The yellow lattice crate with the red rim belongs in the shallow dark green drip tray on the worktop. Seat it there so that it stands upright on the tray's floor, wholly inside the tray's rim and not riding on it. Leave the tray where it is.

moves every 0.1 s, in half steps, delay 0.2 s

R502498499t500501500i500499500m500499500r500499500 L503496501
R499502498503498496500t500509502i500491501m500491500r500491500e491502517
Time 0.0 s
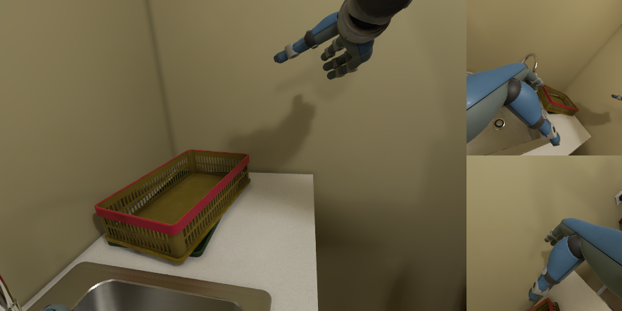C521 R552505437445538574582510556154t526483696i537667699m507668700r478668694e593403300 L483551273531531590591517463154t526517696i537333698m507332700r478331694e512461131

R491510496504492491500t500511502i500487501m500488500r500488500e494500535
R481520495506486483500t500516501i500486501m500488500r500488500e483504544 L502498499
R468530492509480475500t500512500i500488500m500488500r500488500e465516536
R460538490512474468500t500510500i500489500m500488500r500488500
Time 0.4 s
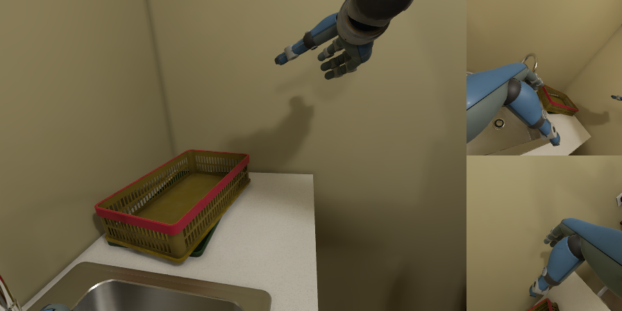C521 R551506437445539574581507558139t527492698i537656700m507658700r478658694e593403301 L483550273531531590591517463154t526517696i537333698m507332700r478331694e512461131

R454542487514472467500t500511500i500489500m500488500r500488500
R453544485515472464500t500511500i500488500m500488500r500488500e437538523
R455544484515472464500t500510500i500489500m500488500r500488500e448532538
R455544484515472464500t500509500i500489500m500488500r500488500e451532543 L504496500
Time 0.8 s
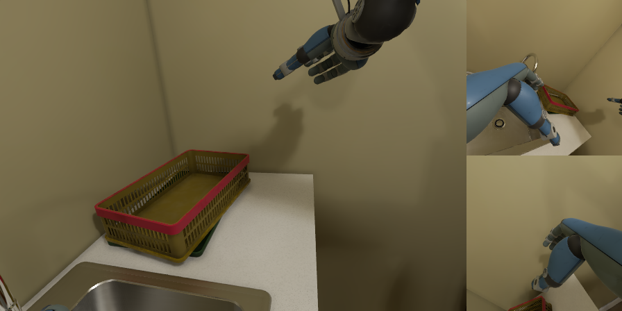C521 R545512435442544569573491568109t527507698i537641700m507644700r478644694e588405306 L483551273531531590591517463154t526517696i537333698m507332700r478331694e512461131

R456544486515470464500t500509500i500488500m500488500r500488500
R454544487515470464500t500509500i500488500m500488500r500488500
R451546486515470464500t500509500i500488500m500488500r500488500e445542524
R451546486514470463500t500509500i500495500m500495500r500495500e455536534
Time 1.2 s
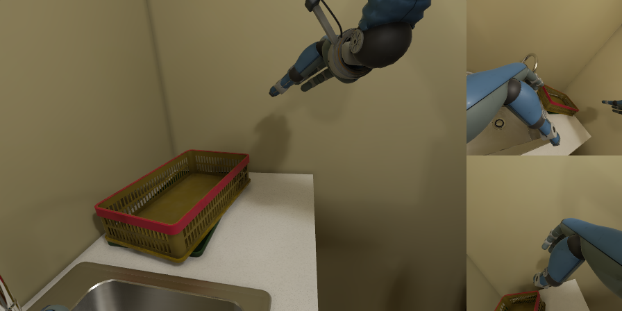C521 R537519432441550564558471576083t527519698i537626700m507628700r478628694e581409311 L483551273531531590591517463154t526517696i537333698m507332700r478331694e512461131

R451544486515472464500t500510500i500496500m500495500r500495500e460534538
R451542486515472464500t500500499i500497500m500499500
R451544486515470464500t500507499i500493499m500495499
R451542486515470464500t500501500i500499500m500499500
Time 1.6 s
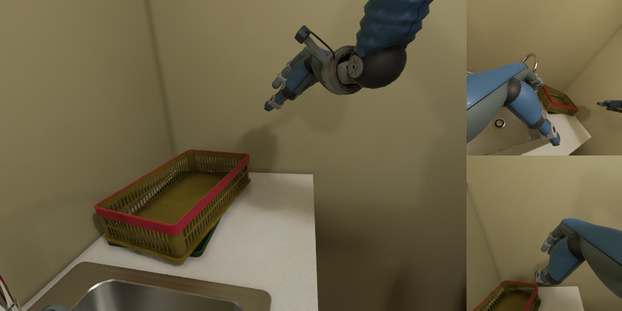C521 R529527430442557559538455581063t527530698i537618700m507619700r478620694e574414315 L483551273531531590591517463154t526517696i537333698m507332700r478331694e512461131

R451544486515470464500t500510499i500496499m500498499
R450544484515470464500t500501500i500503500m500500501e457542505
R450544484514472463500e469534522
R450542484515472462500e473528526
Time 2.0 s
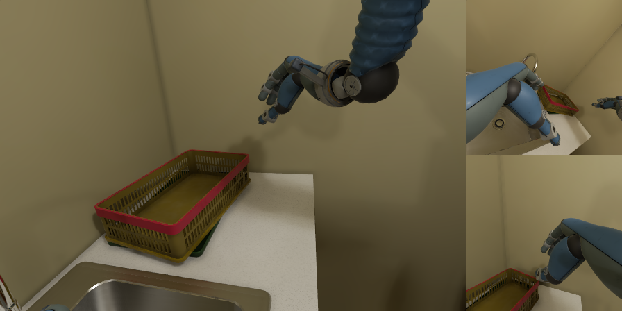C521 R521535428445563555515443581054t527535697i537613699m507617699r478618694e568420316 L483551273531531590591517463154t526517696i537333698m507332700r478331694e512461131

R451542486516472463500e471530518
R451544486515470464500e465538503
R450544484515470464500e462542494
R450544484515470464500e468536500
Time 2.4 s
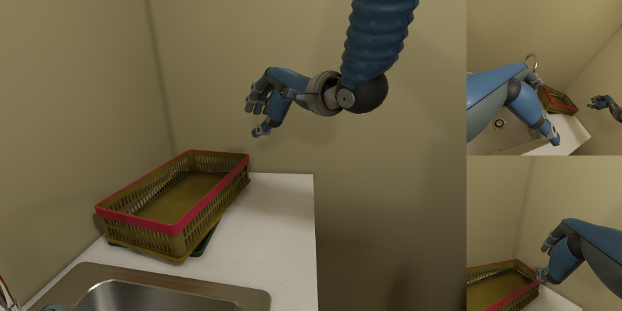C521 R513542425451570552491436576057t527533698i537616699m507617700r478618694e564424318 L483551273531531590591517463154t526517696i537333698m507332700r478331694e512461131

R449542482515472464500e479526516
R449544482515472464500e482524521
R449544482515472464500
R450544484514470463500
